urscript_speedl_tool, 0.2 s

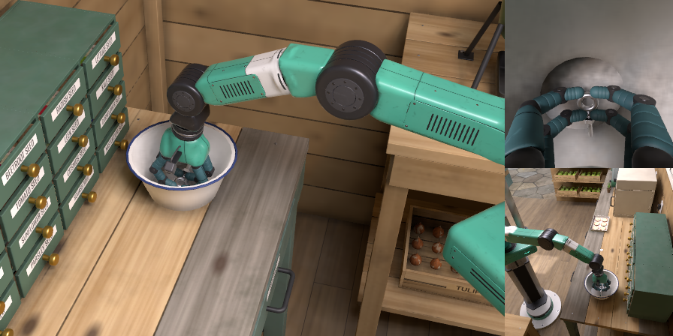R -120 993 1090, -13 99 9, -95 -15 27, 7, tips 18 -13 130, 18 10 130, -18 9 130, -18 -10 131. Camera 1006, 2 66 76, 100 -3 0

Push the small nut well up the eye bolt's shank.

speedl(in_tool([0.000, 0.002, 0.017, -0.04, 0.04, -0.02]), a=5)
rq_move(255)
set_thumb([0.000, 0.000, 0.000])
set_index([0.000, 0.000, 0.000])
set_middle([0.000, 0.000, 0.000])
set_ring([0.000, 0.000, 0.000])
